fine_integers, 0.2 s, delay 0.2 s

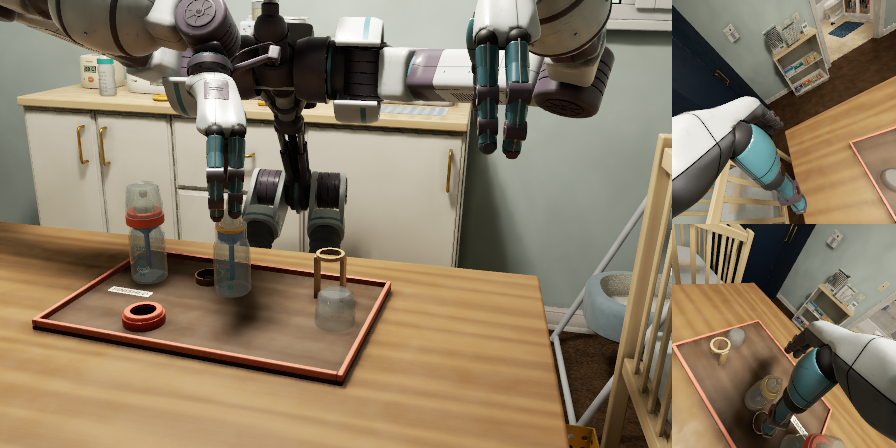R 716 48 166, 0 0 -100, 96 27 0, 119, tips 21 -13 152, 29 128 154, 5 130 155. L 861 391 304, 0 0 -100, -100 0 0, 119, tips 22 14 152, 30 -130 154, 6 -130 154. Camera 1589 299 436, -94 -10 -33, -11 99 2
71562,4779,16603,18975,24984,9,11900,2128,-1319,15203,2938,12755,15410,533,12955,15491,86091,39112,30401,22217,-22204,3,11900,2153,1364,15191,2991,-12960,15360,582,-13011,15448

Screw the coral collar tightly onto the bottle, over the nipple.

75680,1526,15553,16494,26759,22,8954,2143,374,15330,2933,10956,15461,540,11314,15408,86086,39093,30419,22219,-22206,2,11900,2153,1363,15191,2991,-12959,15360,582,-13010,15449
